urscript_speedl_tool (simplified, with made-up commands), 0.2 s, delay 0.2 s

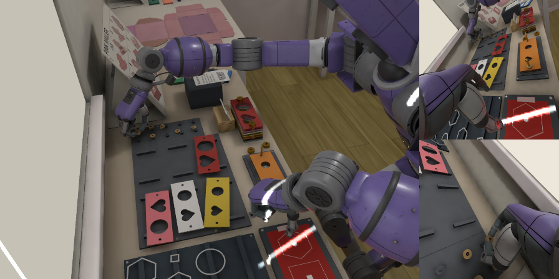R -259 691 885, 0 100 0, -67 0 -74, 4, tips 18 33 107, 18 59 108, 6 44 70, -10 41 62. L 86 620 493, 0 100 0, 72 0 -70, 43, tips 15 -7 125, 15 -87 126, 6 -44 74, -10 -41 65. Base. Camera 717, -4 63 77, 100 7 0

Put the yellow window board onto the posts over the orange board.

right: speedl(in_tool([0.208, -0.085, -0.037, -0.03, 0.01, -0.27]), a=5)
right: rq_move(254)
right: set_thumb([0.000, 0.000, 0.000])
right: set_index([0.000, 0.000, 0.000])
right: set_middle([0.000, 0.000, 0.000])
right: set_ring([0.000, 0.000, 0.000])
left: speedl(in_tool([0.071, -0.232, 0.048, 0.00, -0.01, -1.03]), a=5)
left: rq_move(145)
left: set_thumb([-0.005, 0.004, -0.002])
left: set_index([-0.005, -0.003, -0.003])
left: set_middle([0.000, 0.000, 0.003])
left: set_ring([0.000, -0.006, -0.001])
set_base([0.000, 0.000, 0.00])
